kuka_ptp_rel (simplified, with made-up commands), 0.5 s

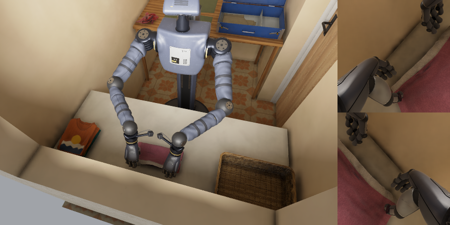R joints 70 21 -74 65 54 -64 32, 686 -100 57, -12 -3 -99, 97 23 -13, 45, tips 15 17 124, 21 77 126, 4 77 126, -13 77 122, -28 79 109. L joints 64 17 -62 63 45 -68 28, 689 87 57, -12 3 -99, -97 23 12, 45, tips 15 -17 124, 21 -77 125, 4 -77 125, -13 -78 122, -28 -79 109. Torso joints 657. Base. Camera 1022 234 1110, -53 -20 -82, -27 96 -6

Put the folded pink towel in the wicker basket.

R: PTP_REL {A1 -0.24, A2 -0.04, A3 -0.01, A4 -0.15, A5 -0.05, A6 0.52, A7 -0.42}
R: GRIP(45.4)
L: PTP_REL {A1 -0.30, A2 0.07, A3 -0.03, A4 0.50, A5 -0.04, A6 0.05, A7 0.05}
L: GRIP(45.5)
